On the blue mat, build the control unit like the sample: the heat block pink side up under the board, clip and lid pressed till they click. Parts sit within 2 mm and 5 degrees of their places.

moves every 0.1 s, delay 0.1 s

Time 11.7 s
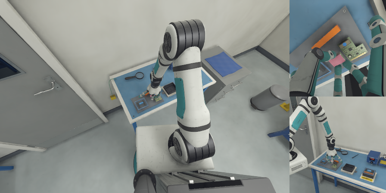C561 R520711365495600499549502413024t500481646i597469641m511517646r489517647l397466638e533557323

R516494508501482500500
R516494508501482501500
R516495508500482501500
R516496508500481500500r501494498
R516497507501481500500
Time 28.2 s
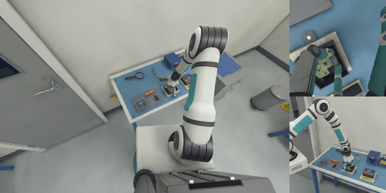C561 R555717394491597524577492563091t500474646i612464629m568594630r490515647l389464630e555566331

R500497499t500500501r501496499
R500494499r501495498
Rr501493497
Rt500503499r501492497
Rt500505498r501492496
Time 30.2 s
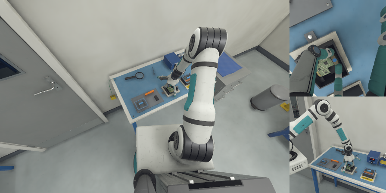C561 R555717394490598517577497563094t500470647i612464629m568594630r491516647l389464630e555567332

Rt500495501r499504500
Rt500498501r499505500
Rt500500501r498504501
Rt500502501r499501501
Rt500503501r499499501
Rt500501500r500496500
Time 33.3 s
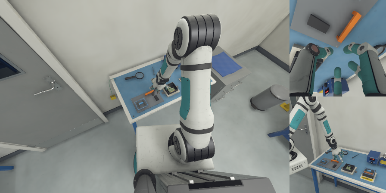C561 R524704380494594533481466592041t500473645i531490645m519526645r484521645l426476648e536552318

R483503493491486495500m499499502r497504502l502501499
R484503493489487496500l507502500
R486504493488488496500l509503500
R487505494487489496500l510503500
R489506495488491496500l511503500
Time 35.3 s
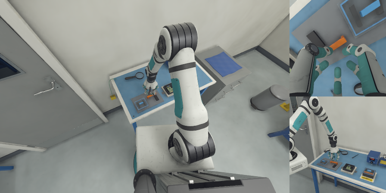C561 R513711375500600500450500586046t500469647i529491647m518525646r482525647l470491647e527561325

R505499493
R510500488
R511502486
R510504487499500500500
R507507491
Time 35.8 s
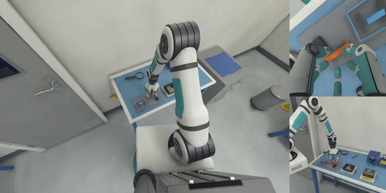C561 R517712370500600500449500586046t500469647i529491647m518525646r482525646l471491647e529559324

R504510496
R502510498
R501508499
R500506500
R500504500
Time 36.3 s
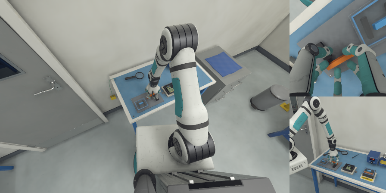C561 R518717369500600499449501586046t500469647i529491647m518525646r482525646l471491647e529563327

hold
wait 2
Rt500495499i497501500m498498500r502498500l503501500
hold
Rt500495500
Rt500493500i497501500m499497500r502498500l503501500
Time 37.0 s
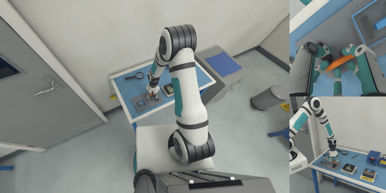C561 R517718369500600499449501586046t500465646i527491647m517524646r483524647l473491647e529563327

Rt500492500i497501500m499497500r501497500l503501500
Rt500493500m499497500r501497500l503501500
Rm498498500r501497500
Rm498498501r502498501
Ri498500499m498498500r502498500
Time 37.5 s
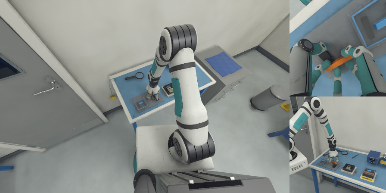C561 R517718369500600499449501586048t500456646i524492647m515521647r484521647l476492647e529563327

Ri497501499m498498500r502498500l502501499
Rm498497500r502497500l503501499
Ri497502500r502497500l504502499
R501498500i498503500m498496499r503496499l504502499
R501492500m497495498r503495497
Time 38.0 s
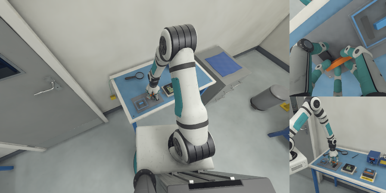C561 R517718369500600499449501586046t500456646i523492647m514520648r486520648l477492647e529563327

R503485500i499503500r503496498l502503499
R512478502i500503499r502496498l501503499
R522475506500501500500
R534478510500502500500
R543483513
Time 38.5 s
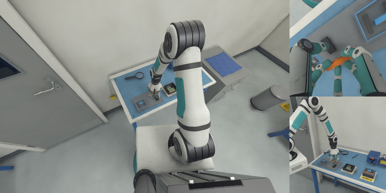C561 R524708371500600500450501587044t500456646i523492647m514519648r487519647l478492646e535556323

R548488514500502500500
R549492514
R548496515500502499500
R547499514500502499500
R541502513
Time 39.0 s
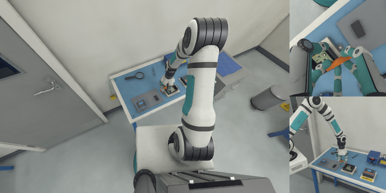C561 R550704380500600499453501588044t500456646i523492647m514519648r487519647l478492646e550557324

R533505509500501500500
R520508505
R508510501
R501506500
hold
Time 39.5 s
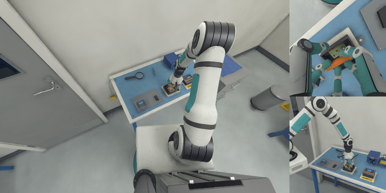C561 R562708383500600499454501589044t500456646i523492647m514519648r487519647l478492646e555561327

hold
hold
R501507500501500500500
R501514501501499501500
R501516500
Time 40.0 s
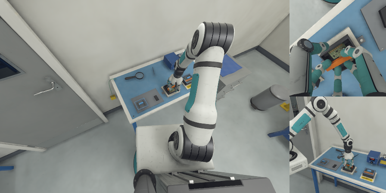C561 R562710384500600500454500589044t500456646i523492647m514519648r487519647l478492646e555563329

R501514500
R500510500
R500506499
R500503499
R501502499
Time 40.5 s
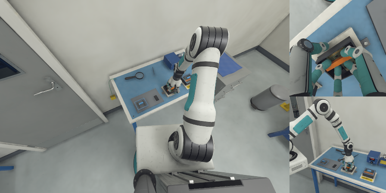C561 R562717384499600500454500589044t500456646i523492647m514519648r487519647l478492646e556567331

R501502499
hold
hold
R500500499i500501500r500499499l497501501
R500500499500499500500m498497498l496502500
Ri500501499m499498499r499499499l495502501
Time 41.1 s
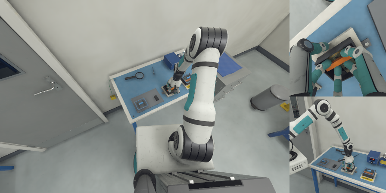C561 R562717384499600500453500589044t500456646i523492647m513519647r486519647l477492647e556567332

Ri501502499r500498499l496504500
Ri501503499
Ri502504500r501496498l499504500
Rt500490501i503499500m502502500r498502500l497499500
hold
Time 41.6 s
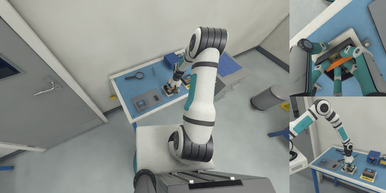C561 R562717384499600500453500588045t500456646i523492646m513519647r486519647l475492647e556567332

Ri502498500m502502500r498502500
Rt500494500i503498500m502502500r498502500l496499500
Ri502499500m502502500r498502500
Rt500497499m502503500r498503500l496500501
Rm502503500r498503500
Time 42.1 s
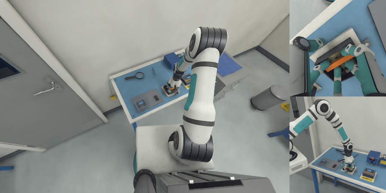C561 R562717384500600500453500588059t500443647i527490646m516522647r483523647l473491646e556567332

Ri500501500m502503500r498503500l499501501
Rl501502501
Rl502502500
Rl502503500
hold
Rl501501500
R500499499l499500500
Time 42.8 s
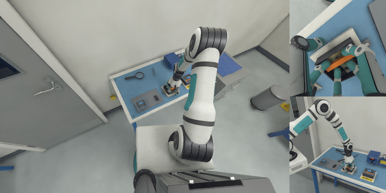C561 R562717384500600500453500588064t500443646i527490646m518525647r481526647l474493647e556567332

R500496498l498499500
R501493498l497498500
R501491498l499499500
R500490500501500501500m501501500
R497492504507501503500r500501500
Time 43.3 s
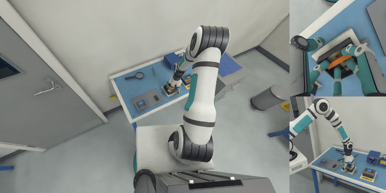C561 R562714384499600500453499588064t500443646i527490646m518525647r481526647l472491647e556565330

R495496507512501505500i500501501
R496500505510501505500
R499502503507501503500
R500504501
R500505500
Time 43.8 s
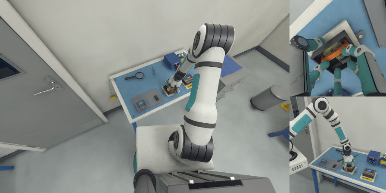C561 R560714387493599515455483588065t500443646i527491647m519526647r481526647l473491647e557563329

R500504499
R500504499i501500500
hold
Ri502498501
R500500499
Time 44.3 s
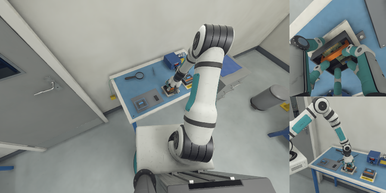C561 R560715387493599515455483588065t500443646i527492646m519526647r481526647l473492646e557564330

R500496499i500498501
R500490499i499498501
R500485499i499500501
R500489499i500501500
hold
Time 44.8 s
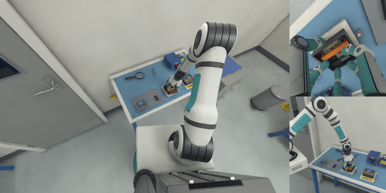C561 R560711387493599515455483588065t500443646i527490647m519526647r481526647l473491647e557561327

hold
R501499499
hold
R500494499t500504501i502500500m500499500r501499500l498499500
R499485498t500507501
R491479494503499499500t500510500
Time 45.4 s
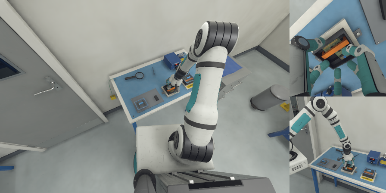C561 R560709387493599515455483588064t500445647i528491647m519526647r481526647l472491647e557560326

R478480487507498495500t500511500
R474485484508498494500t500511500
R479492487506499497500t500511500
R486497491505499499500t500511500
R488498493504499500500t500503499i497501499m498497499r502497499l503501499
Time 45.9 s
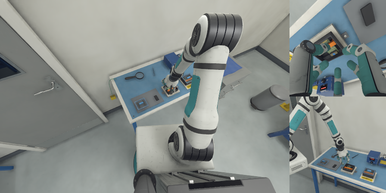C561 R549701381499596527451476584051t500463647i529491647m519525647r482525647l471490647e549550318

R487497492504499500500t500509496i487504494m491488494r509488494l513504494
R487496491504500499500t500503500i501500500m500500499r499500500l499500500
R487496491504500500500t500503499i498500499m499499499r501498499l502501499
R482497489503500501500t500507498i493502497m496494497r504494497l507502497
R478498487502500503500t500500501i505498502m503504502r497504502l496499502
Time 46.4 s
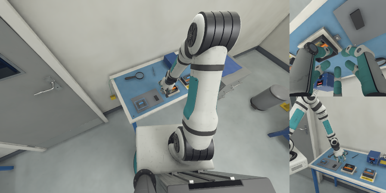C561 R541700376499594533451471582037t500469645i523492644m515520644r485520645l476492644e544548314

R476498486502500504500t500499502i506498502l494498502
R472498483502501505500
R464499479500501505500r498504501
R458500477499502505500
R456502476497502505500
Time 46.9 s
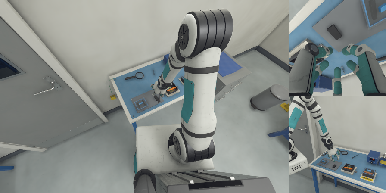C561 R523700367493593535455466583046t500468647i529491646m518525647r482525647l471491646e535545311

R457504475494501504500
R458506476489500502500
R460508479486500499500
R465509483484500496500
R471510485485500495500
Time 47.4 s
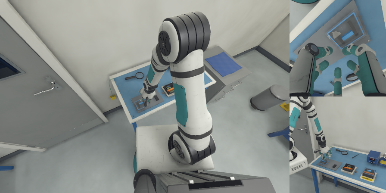C561 R501704355494599515456484588046t500468647i529490646m518525647r482525647l471490646e522548310

R479512489487499495500
R487513492490499496500
R493512496495499498500
R498509498498499499500
hold
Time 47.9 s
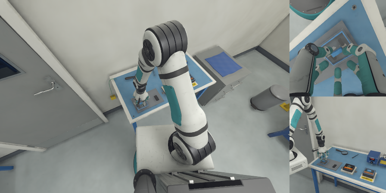C561 R494711351500600500455500589046t500468647i529490646m518525647r482525647l471490646e515555314

hold
hold
hold
R501506500
R501513500
R501513499
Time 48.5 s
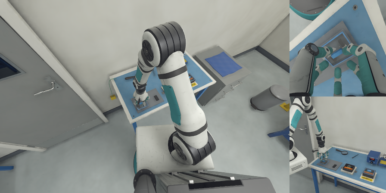C561 R494713351500600500454500589046t500468647i529490646m518525647r482525647l471490646e514557316

R501509499
R501506499
R501504499
hold
hold
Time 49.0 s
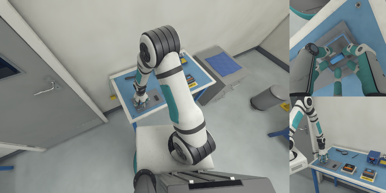C561 R494717351500600500454500589046t500468647i529490646m518525647r482525647l471490646e513560318

hold
Rt500504500i497501500m498497500r502497500l503501500
Rt500506500i496501500m497496500r503495500l504501500
Rt500506500m497496500
Rt500506500i496502500m497496500r503495500l504501500
Rt500506500i496502500m497496500r503495500l504501500
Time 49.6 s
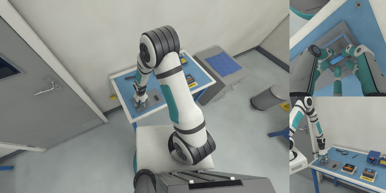C561 R494717351500600500454500589035t500475647i526492646m515521647r485521647l474492646e513560318

Rt500506500i496502500m497496500r503495500l504501500
Rt500506500i500499500m496496500r504495500l499500500
Rt500506500i501499500m496496500r504495500l499500500
Rt500506500m497495500r504495500
Rt500506500m497495500r504495500
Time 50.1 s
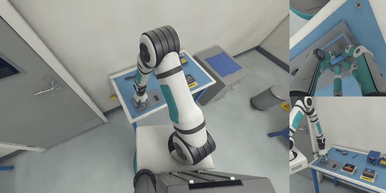C561 R494717351500600500454500589018t500484647i526492647m511515647r490514647l474492647e513560318

Rt500506499m497495499r504495499
Rt500500499m496495499r504495499
Rt500501499i498501499m499498499r501498499l501500500
Rt500508496i489504496m494492495r506491494l510503496
Rt500516491i481506490m490486489r511485488l519506490
